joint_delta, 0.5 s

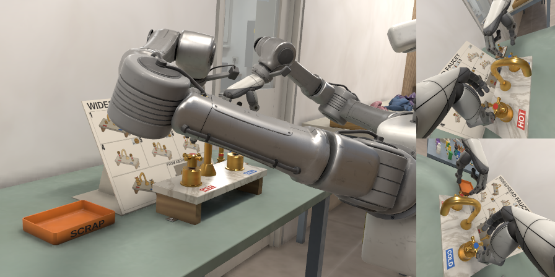R joints 78 56 -37 103 -93 85 -162, 557 -97 202, 0 0 -100, 71 71 0, 47, tips 13 19 134, 26 83 136, 6 82 135, -11 43 72. L joints 96 69 -67 104 -79 65 -165, 558 108 202, 0 0 -100, -71 70 0, 47, tips 13 -19 134, 26 -83 135, 6 -82 135, -11 -43 71. Torso joints 555. Base. Camera -112 996 428, 56 -80 -21, -81 -58 5

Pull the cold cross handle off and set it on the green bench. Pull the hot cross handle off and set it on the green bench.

R478499496508492485487501t500500501i500500500m500501501r501500500 L479499498511489481491501t500500500i500500500m500500500r500500500 B500500500
